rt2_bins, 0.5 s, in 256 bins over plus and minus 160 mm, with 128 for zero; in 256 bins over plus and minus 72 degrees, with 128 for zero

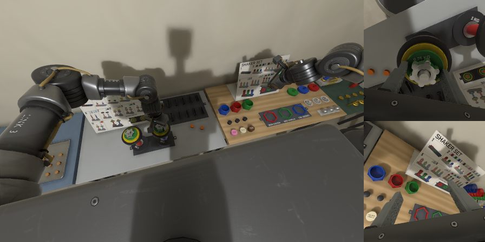R 485 -583 405, 62 -24 -75, 44 -68 59, 84. L 433 35 240, 0 0 -100, 57 82 0, 61. Base. Head -14 62. Camera 113 -16 862, 46 -11 -88, -24 -97 0

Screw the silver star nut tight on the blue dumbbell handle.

0 128 128 128 128 128 128 60 128 128 128 128 128 128 171 128 128 128 128 128
